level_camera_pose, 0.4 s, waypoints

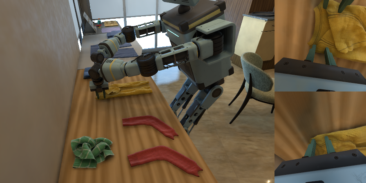R -276 627 1040, 4 98 -19, 98 -1 18, 30. L -260 627 915, -5 98 19, 98 1 18, 30. Base. Camera 1445, -2 55 84, 100 4 0
R431657510504598481598499518030 L435657479495598519598501518030 B500500500

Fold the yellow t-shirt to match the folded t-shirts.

R431658510 L435658479495598519598501518030
